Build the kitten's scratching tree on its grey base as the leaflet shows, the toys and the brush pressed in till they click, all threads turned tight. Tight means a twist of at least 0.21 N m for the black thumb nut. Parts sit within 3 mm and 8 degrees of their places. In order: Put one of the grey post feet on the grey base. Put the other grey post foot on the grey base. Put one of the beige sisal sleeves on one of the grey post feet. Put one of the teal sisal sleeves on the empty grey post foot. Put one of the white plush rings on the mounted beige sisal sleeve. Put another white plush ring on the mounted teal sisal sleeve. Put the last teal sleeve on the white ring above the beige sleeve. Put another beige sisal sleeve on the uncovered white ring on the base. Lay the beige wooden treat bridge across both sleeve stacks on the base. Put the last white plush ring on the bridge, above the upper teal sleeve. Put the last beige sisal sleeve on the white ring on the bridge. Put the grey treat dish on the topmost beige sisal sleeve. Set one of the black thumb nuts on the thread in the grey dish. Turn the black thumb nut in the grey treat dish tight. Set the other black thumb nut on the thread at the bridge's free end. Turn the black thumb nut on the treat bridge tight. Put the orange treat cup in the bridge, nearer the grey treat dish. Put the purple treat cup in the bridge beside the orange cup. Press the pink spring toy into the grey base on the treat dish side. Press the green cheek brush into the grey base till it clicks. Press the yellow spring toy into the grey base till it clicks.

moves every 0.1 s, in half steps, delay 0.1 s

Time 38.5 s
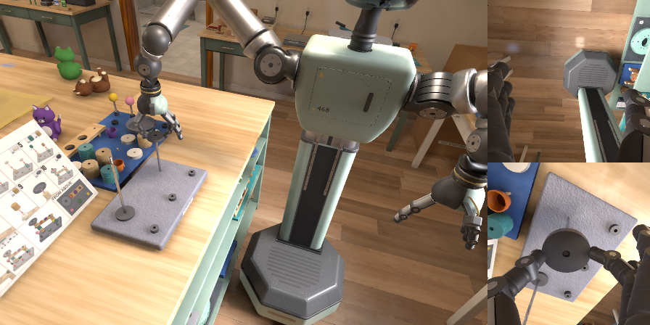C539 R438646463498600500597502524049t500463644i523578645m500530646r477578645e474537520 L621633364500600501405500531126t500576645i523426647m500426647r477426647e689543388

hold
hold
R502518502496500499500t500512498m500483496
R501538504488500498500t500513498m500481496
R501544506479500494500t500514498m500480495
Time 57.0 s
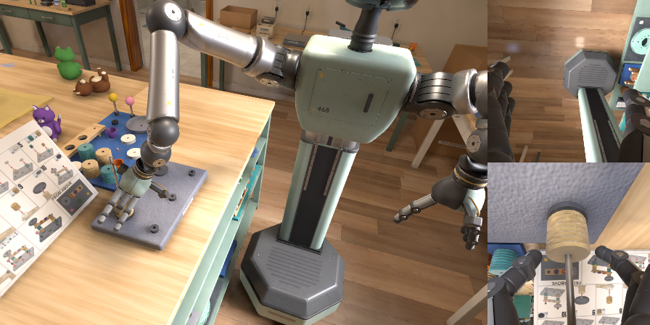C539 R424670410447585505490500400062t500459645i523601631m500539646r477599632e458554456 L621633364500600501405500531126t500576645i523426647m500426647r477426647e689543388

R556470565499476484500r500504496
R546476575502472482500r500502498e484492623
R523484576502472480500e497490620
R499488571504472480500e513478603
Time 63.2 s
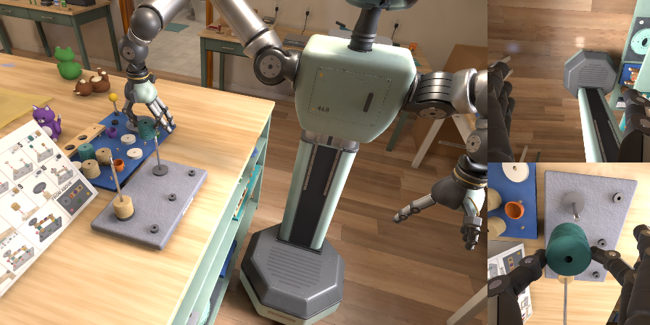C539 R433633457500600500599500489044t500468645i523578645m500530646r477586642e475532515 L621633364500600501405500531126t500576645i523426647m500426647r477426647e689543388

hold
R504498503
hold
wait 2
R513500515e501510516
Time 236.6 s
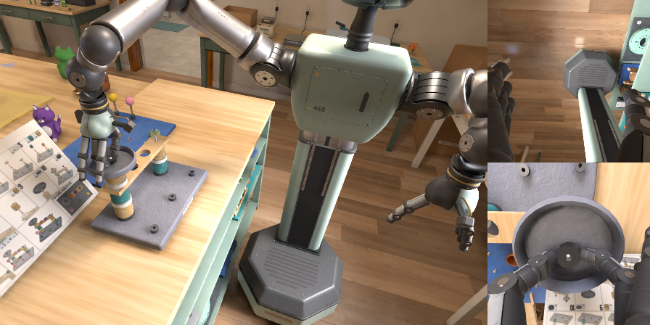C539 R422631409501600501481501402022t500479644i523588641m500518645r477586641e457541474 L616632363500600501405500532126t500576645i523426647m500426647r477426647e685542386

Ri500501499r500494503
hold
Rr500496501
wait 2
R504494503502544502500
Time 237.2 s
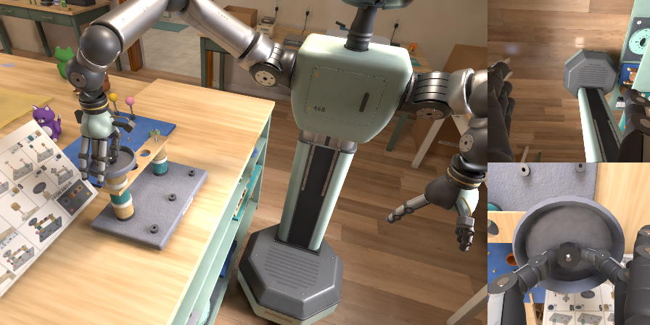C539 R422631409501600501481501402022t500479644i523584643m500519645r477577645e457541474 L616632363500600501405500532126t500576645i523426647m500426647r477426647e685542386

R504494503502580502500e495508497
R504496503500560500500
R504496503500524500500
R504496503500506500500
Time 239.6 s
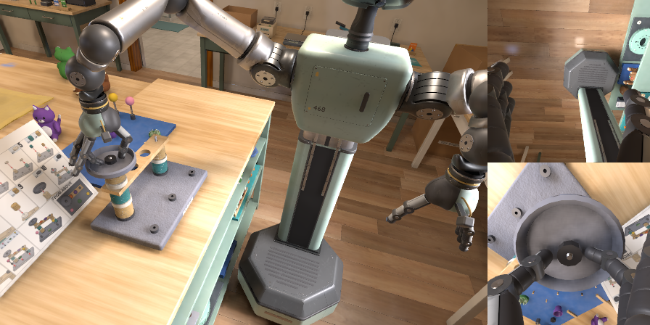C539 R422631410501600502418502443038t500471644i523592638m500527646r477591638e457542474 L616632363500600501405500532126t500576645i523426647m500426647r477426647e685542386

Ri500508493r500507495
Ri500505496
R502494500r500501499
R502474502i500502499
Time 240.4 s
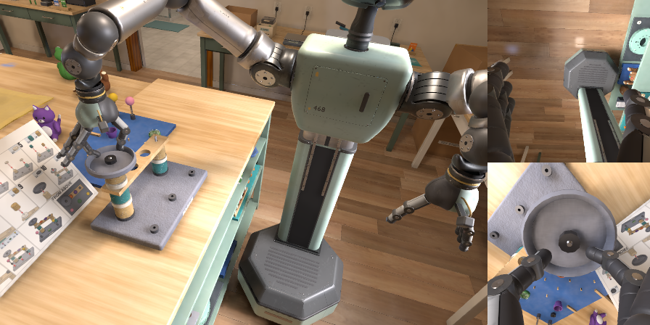C539 R421623411501600501418502443039t500471645i523602630m500528646r477601631e460537475 L616632363500600501405500532126t500576645i523426647m500426647r477426647e685542386

R458484591i500501499e509484545
R455506599500496500500e504494550
R455520599500492502500e497508553
R457528597500492500500
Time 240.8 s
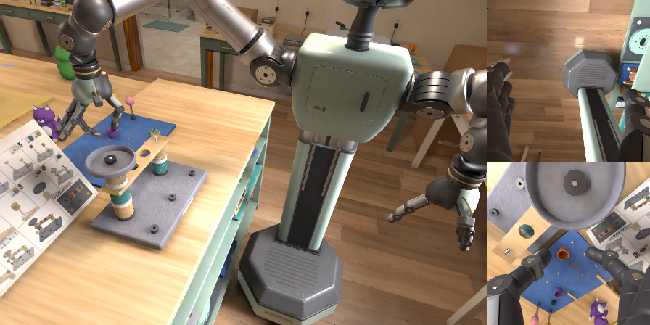C539 R413618429501600501419501442039t500471645i523601630m500528646r477601631e462533485 L616632363500600501405500532126t500576645i523426647m500426647r477426647e685542386

R458530595502492500500i500502498
R460532594502490502500
R462536594500488502500
R464536595500486500500
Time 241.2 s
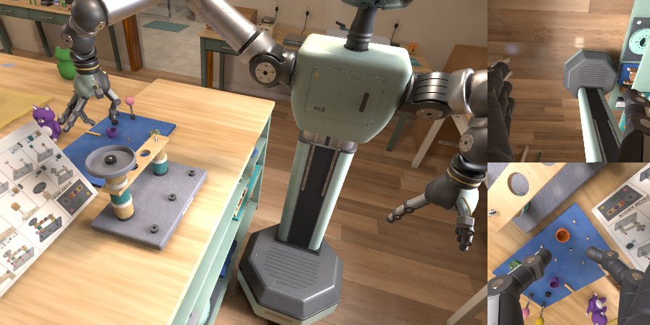C539 R403625450501600501423501436039t500471645i523601631m500528646r477601631e460538497 L616632363500600501405500532126t500576645i523426647m500426647r477426647e685543386

R461538596502486500500
R462540594502486502500
R464540595500486502500e495516523
R464540593500486502500
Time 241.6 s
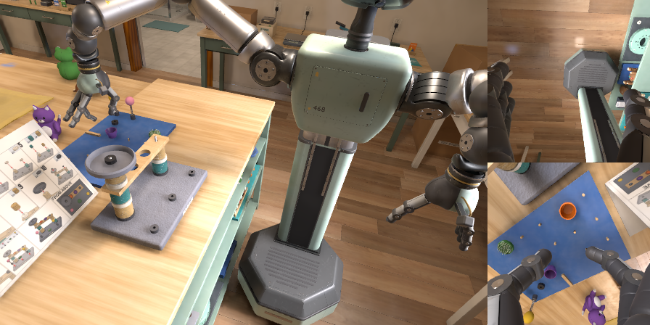C539 R394634470501600501430501429039t500471645i523601631m500528646r477601631e459543505 L616632363500600501405500532126t500576645i523426647m500426647r477426647e685543386

R464540595502486502500
R466542593500486502500
R466542595500486500500
R466542595500486500500
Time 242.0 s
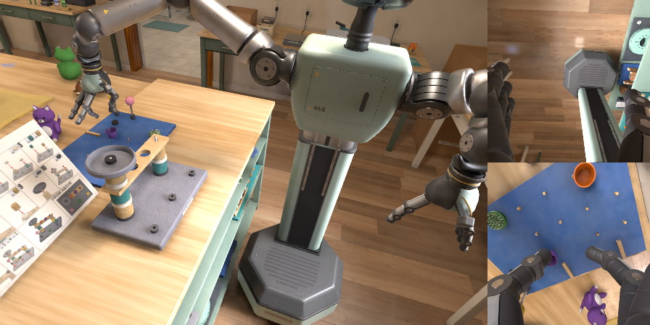C539 R386643490500600500438500422039t500471645i523601631m500528646r477601631e457547509 L616632363500600501405500532126t500576645i523426647m500426647r477426647e685543386

R468544595502486502500
R468544595502486502500
R470542594500488502500
R470544594500490502500
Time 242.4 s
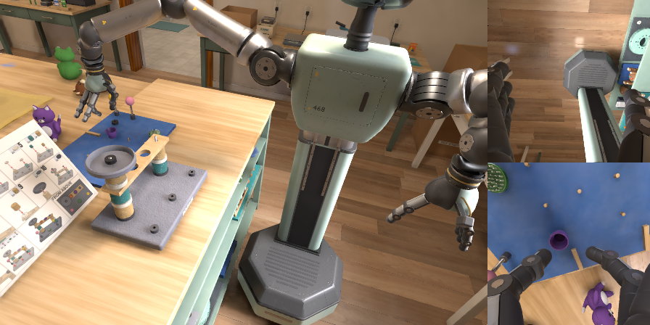C539 R378653510500600500447500415039t500471645i523601631m500528646r477601631e454556511 L616632363500600501405500532126t500576645i523426647m500426647r477426647e685543386

R472546594500490502500
R474548595502492500500
R477548591502494500500
R485546570
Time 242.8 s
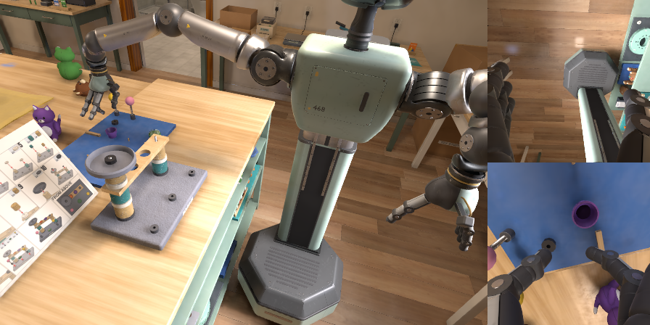C539 R372663531500600500453500412039t500471645i523601631m500528646r477601631e449571511 L616632363500600501405500532126t500576645i523426647m500426647r477426647e685543386

R492540549
R497522526
R502506509e500510502
R504498503500500502500e501496504
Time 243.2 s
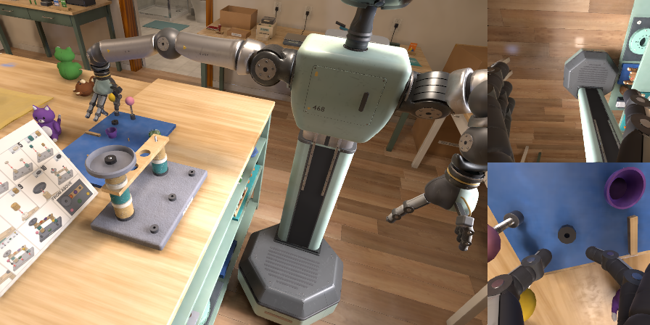C539 R369672542501600500454500411039t500471645i523601631m500528646r477601631e447587511 L616632363500600501405500532126t500576645i523426647m500426647r477426647e685543386

R504496501e502496502
hold
hold
hold
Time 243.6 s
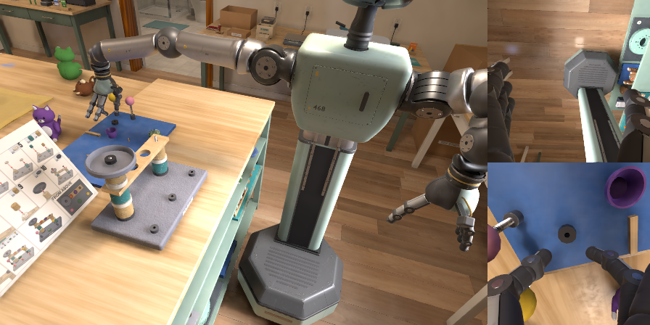C539 R369671542500600500454500411039t500471645i523601631m500528646r477601631e447586512 L616632363500600501405500532126t500576645i523426647m500426647r477426647e685542386

hold
R504498501
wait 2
R504504501e500506498 L502504500e498504500
R504516501e500518498 L502516500e498518500
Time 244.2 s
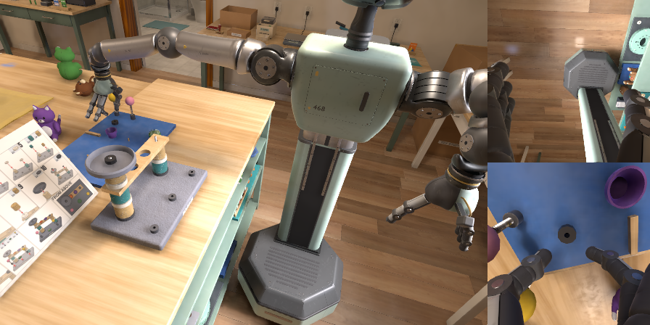C539 R369672542500600500454500411039t500471645i523601631m500528646r477601631e447586512 L616632363500600501405500532126t500576645i523426647m500426647r477426647e685542386

R504532501e500534498 L504532503e498534500
R504540501e500544498 L504542503e498542500
R504540501e500544498 L504542501e498544500
R502530500e500534500 L502532500e498534500
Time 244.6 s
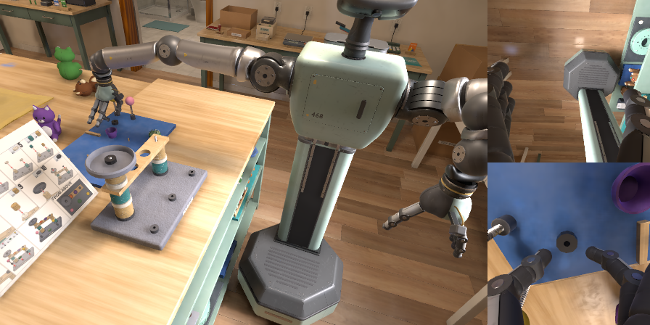C539 R369680542500600500454500411039t500471645i523601631m500528646r477601631e447593512 L616639363500600501405500532126t500576645i523426647m500426647r477426647e685549386

R502514502e500518500 L502516500e498518500
Re500506500
L504500503
hold
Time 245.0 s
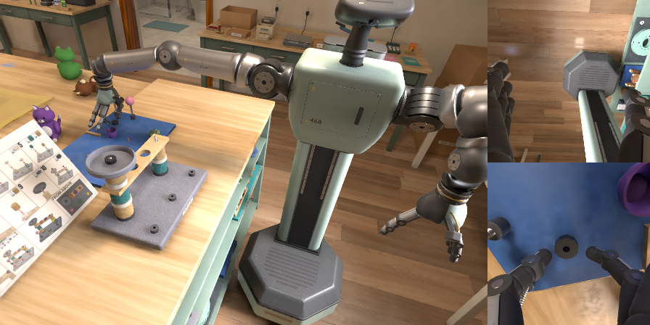C539 R369683542500600500454500411039t500471645i523601631m500528646r477601631e447597512 L616642363500600501405500532126t500576645i523426647m500426647r477426647e685554386

hold
R508504500
R510508500
R508510502
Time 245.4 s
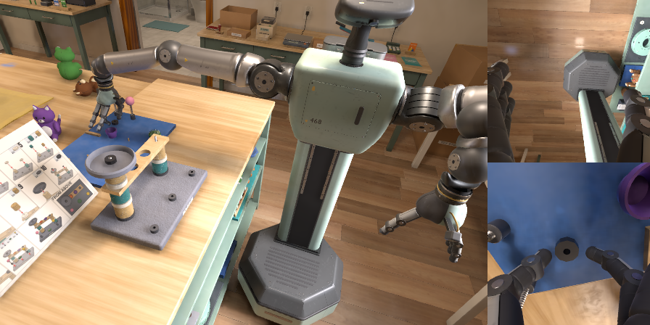C539 R370684542500600500454500411039t500471645i523601631m500528646r477601631e447597512 L616643363500600501405500532126t500576645i523426647m500426647r477426647e685554386

R506510501
R506508501
hold
hold
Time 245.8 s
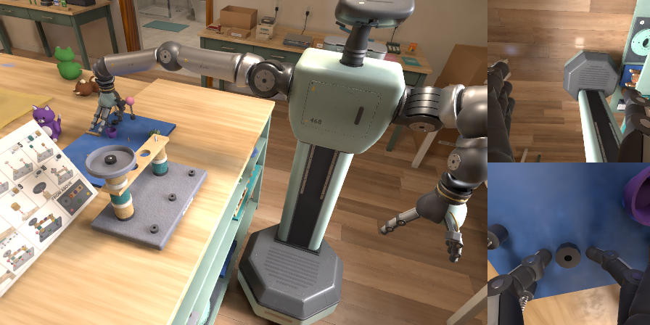C539 R370686542500600500454500411039t500471645i523601631m500528646r477601631e447598512 L616643363500600501405500532126t500576645i523426647m500426647r477426647e685554386

Rt500502500i500502498m500499500r500502498
Rt500505500m500496500
Rt500505500
Rt500505500i500502498m500496500
Rt500505500m500496500
Rt500505500m500496500
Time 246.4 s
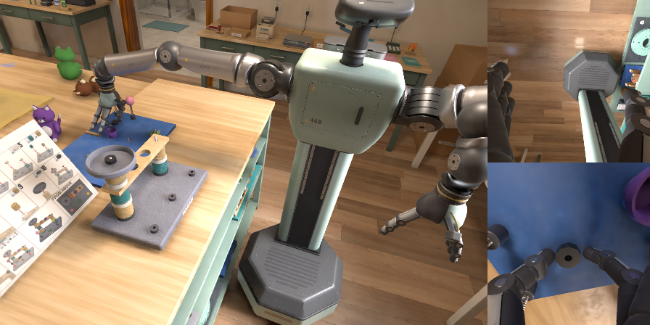C539 R370686542500600500454500411032t500475645i523600631m500524646r477600631e447598512 L616643363500600501405500532126t500576645i523426647m500426647r477426647e685554386

Rt500505500m500496501
Rt500502500m500496500
Rt500503499i500502498m500495499r500502498
Rt500507497i500499500m500489496r500499501
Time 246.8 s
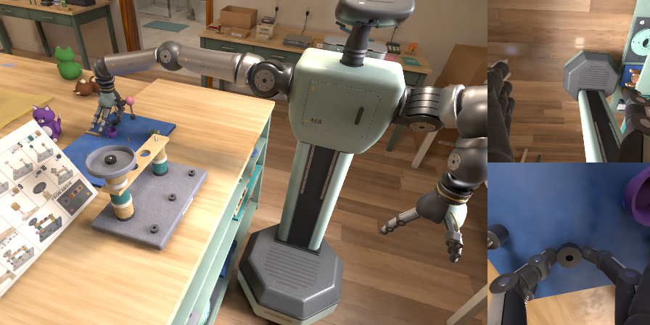C539 R370685542500600500454500411026t500478645i523600632m500522647r477600631e447598512 L616643363500600501405500532126t500576645i523426647m500426647r477426647e685554386

R502496500t500511496i500496503m500484494r500496504
R502482502i500494505r500493505
R504466503t500511496i500495504m500484494r500493506
R507456497500498500500t500511497i500497502r500493505
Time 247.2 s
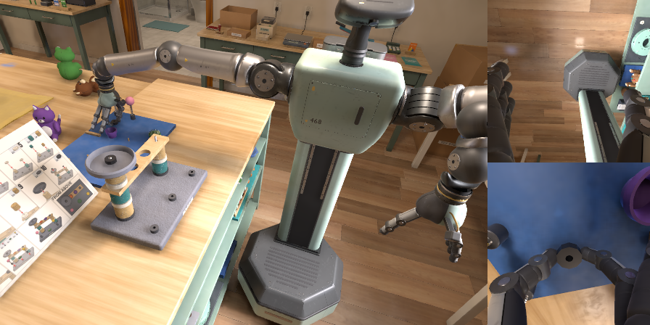C539 R370684542500600500454500411023t500479645i523593637m500520646r477596635e447597512 L616643363500600501405500532126t500576645i523426647m500426647r477426647e685554386

R511452488500494500500i500497502r500493504
R524452464500486500500r500494504
R537454440500480500500i500497502r500494503
R547460424500474500500r500494503
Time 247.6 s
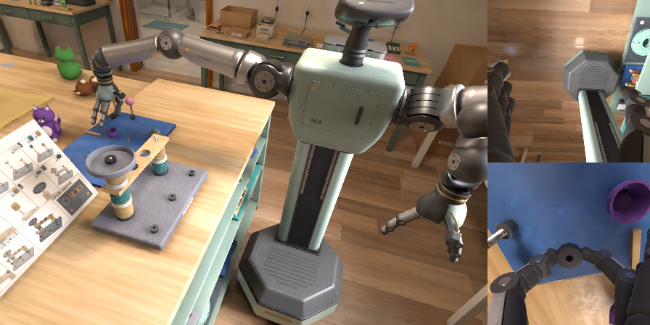C539 R372675538500600500459500409023t500480645i523590639m500520646r477587640e449585514 L616643363500600501405500532126t500576645i523426647m500426647r477426647e685554386

R550468419500470500500
R550474417500468500500r500495502
R550480419498468500500r500495502
R550482417498466500500
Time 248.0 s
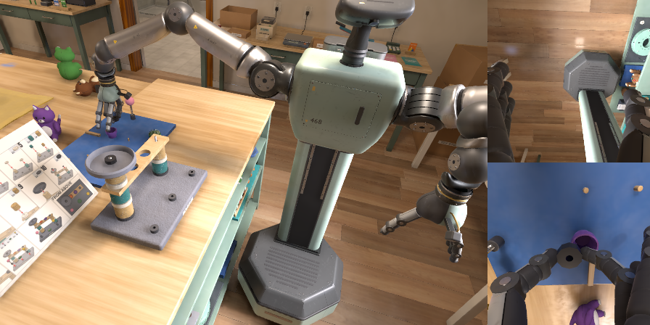C539 R382669521499600501479501402023t500480645i523587641m500520646r477581643e456566516 L616643363500600501405500532126t500576645i523426647m500426647r477426647e685554386

R547484420500468498500
R547486420500472498500
R547490420498474500500
R541494431498480500500
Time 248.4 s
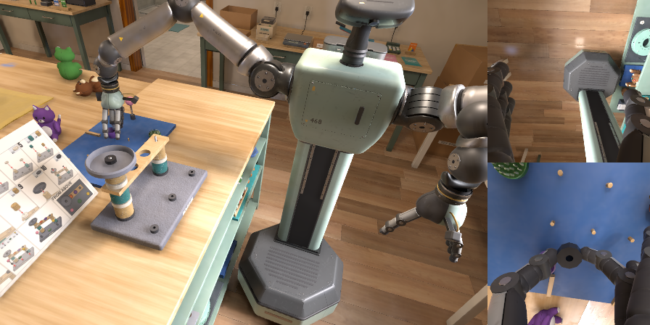C539 R392666503500600501502501400023t500480645i523587641m500520646r477578645e460557515 L616643363500600501405500532126t500576645i523426647m500426647r477426647e685554386

R531496451500488500500
R520498474
hold
R502498500498500500500
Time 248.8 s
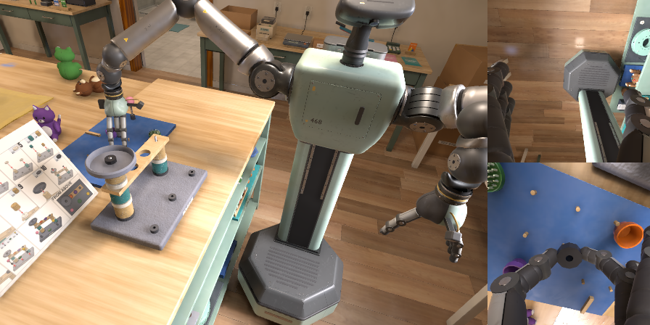C539 R398665491500600501513501401023t500480645i523587641m500520646r477578645e462554514 L616643363500600501405500532126t500576645i523426647m500426647r477426647e685554386

hold
hold
hold
R502492500 L502496500
R502482500e498486500 L502484500e498484498
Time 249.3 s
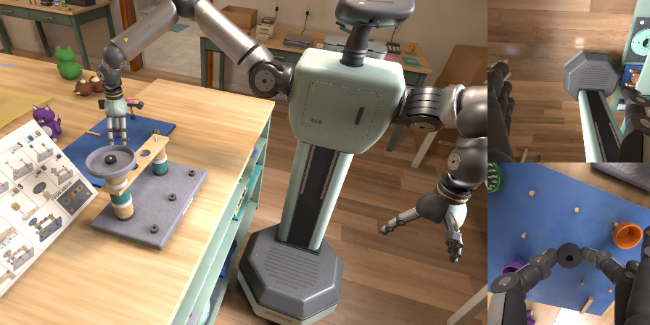C539 R398665491500600500513500401023t500480645i523587641m500520646r477578645e462554514 L616643363500600501405500532126t500576645i523426647m500426647r477426647e685554386

R502466502e498470500 L504468501e498468498
R502454502e498458500 L504456503e498456500
R504444503e502454498 L504448503e498452502
R502444500e502454498 L502446500e498454502
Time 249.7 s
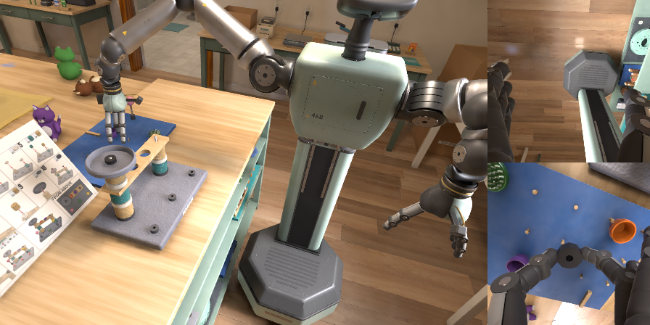C539 R398659491500600500513500401023t500480645i523587641m500520646r477578645e462549514 L616637363500600501405500532126t500576645i523426647m500426647r477426647e685548386

R502456500e498460498 L504456501e498460500
R502458500e498460498 L504458501e498458500
R504458503e498460498 L502460500e498460500
R504460503e498462500 L502460502e498460498
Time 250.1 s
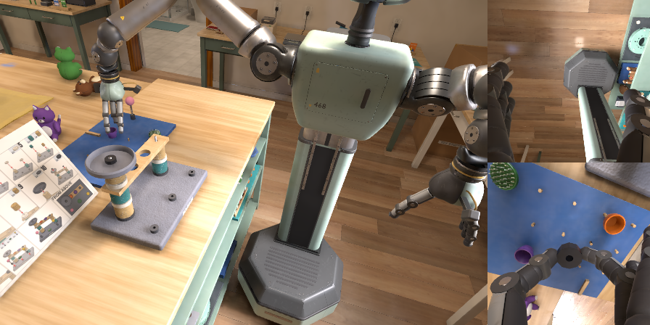C539 R398649491500600500513500401023t500480645i523587641m500520646r477578645e462539514 L616626363500600501405500532126t500576645i523426647m500426647r477426647e685538386

R504460501e498462500 L504462503e498460498
R502462500e496462499 L504464501e499460496
R502476500e494474499 L504480501e497472493
hold
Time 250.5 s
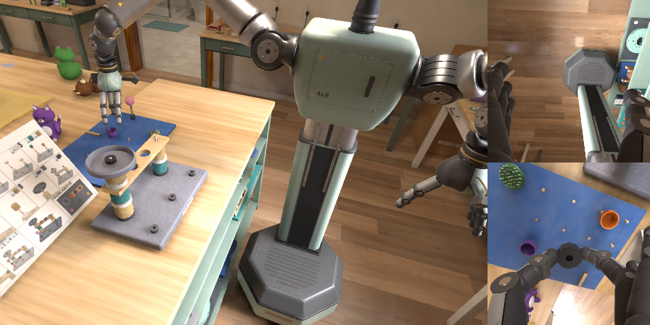C539 R398641491500600500513500401023t500480645i523587641m500520646r477578645e462530514 L616618363500600501405500532126t500576645i523426647m500426647r477426647e685530386

L502500502
R504498503
R504496503
hold
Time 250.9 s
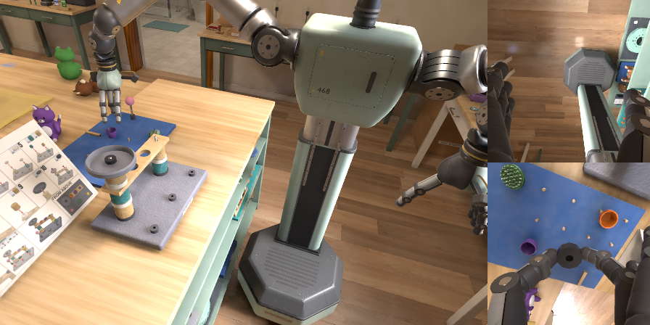C539 R398640491500600500513500401023t500480645i523587641m500520646r477578645e462529514 L616617363500600501405500532126t500576645i523426647m500426647r477426647e685528386

R512492492500498500500
R530482474500492500500
R551476453500484500500
R566478440500476500500
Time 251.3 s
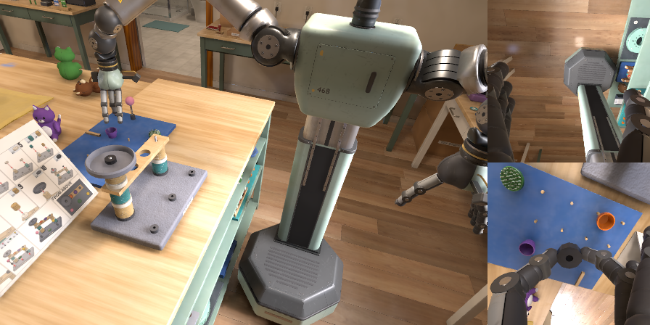C539 R400639489500600500515500401023t500480645i523587641m500520646r477578645e463527515 L616617363500600501405500532126t500576645i523426647m500426647r477426647e685528386

R573482434500470500500
R576488430500466500500
R574492430500466500500
R574500430498468500500e504486482
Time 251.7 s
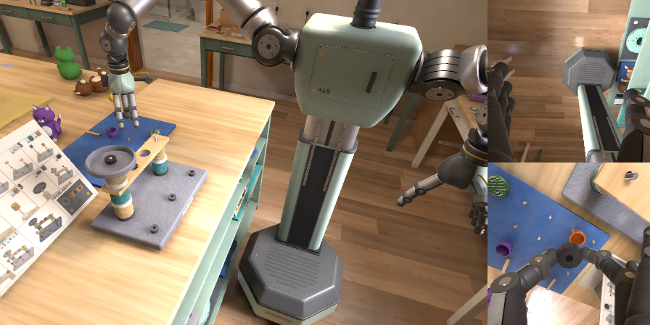C539 R415635474500600500536501407023t500480645i523587641m500520646r477578645e467522514 L616617363500600501405500532126t500576645i523426647m500426647r477426647e685528386

R564508440498474500500
R550520455498480500500
R532522474500488500500
R514512491
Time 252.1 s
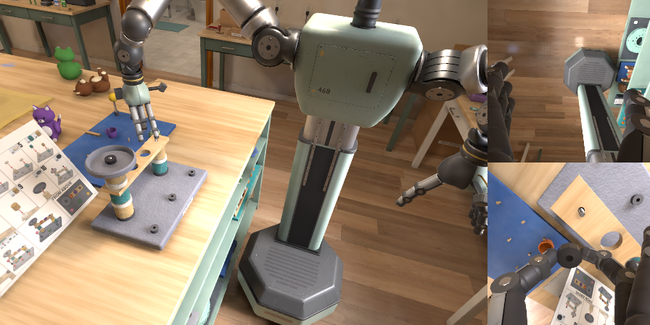C539 R428638461500600500554500416023t500480645i523587641m500520646r477578645e466521511 L616617363500600501405500532126t500576645i523426647m500426647r477426647e684528386

hold
hold
R502496500498500500500
hold
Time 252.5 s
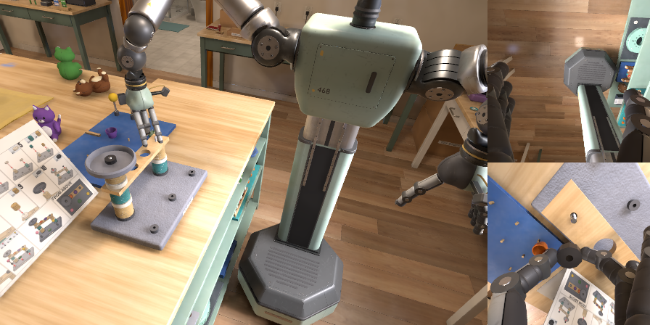C539 R430640460500600500555500417023t500480645i523587641m500520646r477578645e465521510 L616617363500600501405500532126t500576645i523426647m500426647r477426647e685528386

hold
hold
hold
R500500502
hold
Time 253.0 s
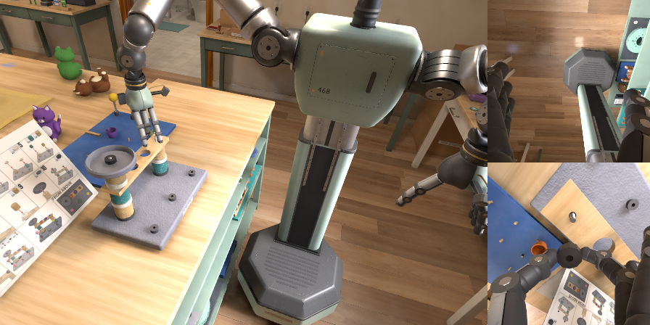C539 R429639460500600500555500417023t500480645i523587641m500520646r477578645e466522510 L616617363500600501405500532126t500576645i523426647m500426647r477426647e685528386

R502498502
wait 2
R523500509502500498500
R539504516503500496500
R541510517
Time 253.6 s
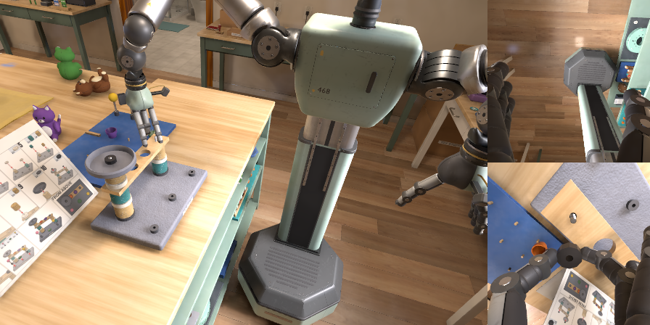C539 R431640460500600500555500417023t500480645i523587641m500520646r477578645e466521511 L616617363500600501405500532126t500576645i523426647m500426647r477426647e685528386

R534514513500500498500
R521516508
R509514504
R502512500
